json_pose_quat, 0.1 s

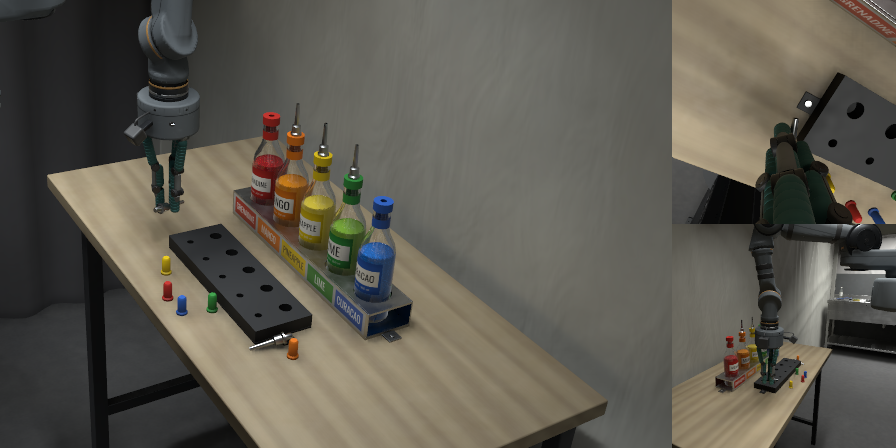R 474 137 73, 1 1 -100, 95 -32 1, 15. Camera -137 -1221 883, 51 71 -49, 84 -54 9
{"arm": {"position": [0.474, 0.137, 0.073], "rotation": [0.001, 0.811, 0.584, 0.007], "gripper": 0.015}}

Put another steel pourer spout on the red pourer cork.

{"arm": {"position": [0.478, 0.137, 0.114], "rotation": [0.002, 0.811, 0.585, 0.014], "gripper": 0.007}}
